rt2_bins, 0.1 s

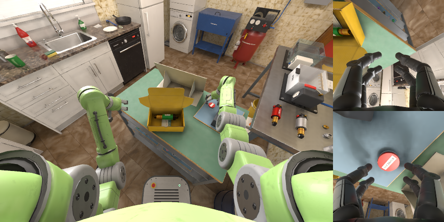R 698 -378 858, 23 -2 -97, 12 99 0, 72, tips 19 -44 147, 18 44 147, -18 44 146, -18 -44 146. L 513 272 1035, 52 -1 -85, 1 100 0, 30, tips 18 23 146, 18 -23 147, -18 -23 146, -18 23 147. Base. Head 0 54. Camera 107 -1 1556, 58 0 -81, 0 -100 0

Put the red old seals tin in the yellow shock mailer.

0 128 128 125 128 128 128 109 128 128 128 128 128 128 128 128 128 128 128 128 128 128 128 128 128 128 195 128 128 128 128 128 128 128 128 128 128 128 128 128 128 128 128 128
